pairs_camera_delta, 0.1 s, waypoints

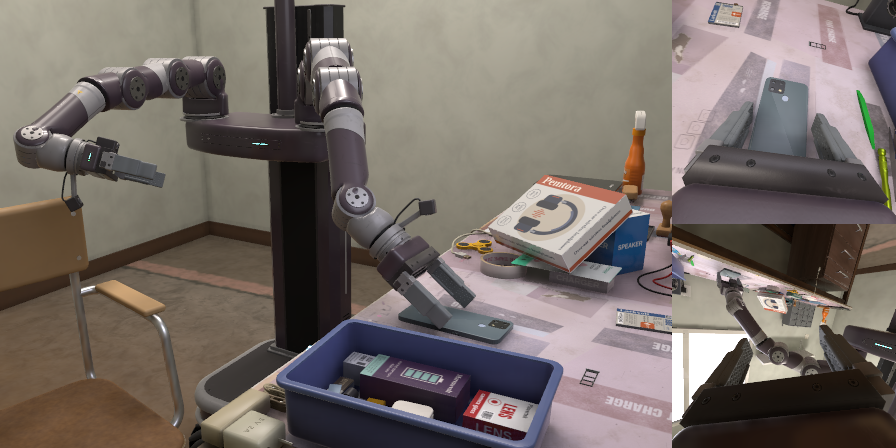R -345 -92 1216, 97 23 9, -11 8 99, 94. L 180 126 984, 68 68 -27, -55 23 -80, 83. Camera 423, -1 -96 -28

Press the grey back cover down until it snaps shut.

R: position x=+0 y=-1 z=+1 rotation rx=-0.4 ry=+0.1 rz=-0.1 | L: position x=+0 y=-3 z=-1 rotation rx=-0.2 ry=+0.0 rz=+0.0 grip=-3
